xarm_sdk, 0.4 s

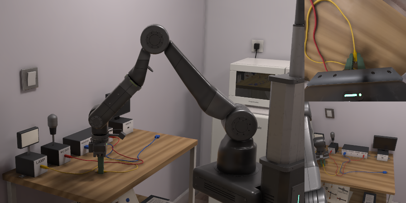R 434 366 14, 0 -1 -100, -81 58 0, 11. Base. Camera -969 1213 667, 77 -60 -22, -61 -79 1
arm.set_servo_cartesian([434.0, 366.2, 14.1, -180.0, -0.4, -125.6])
arm.set_gripper_position(83)
base.move(0.0, 0.0, 0.0)

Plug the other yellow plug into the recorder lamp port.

arm.set_servo_cartesian([439.7, 361.2, 32.2, -179.8, -0.1, -126.6])
arm.set_gripper_position(4)
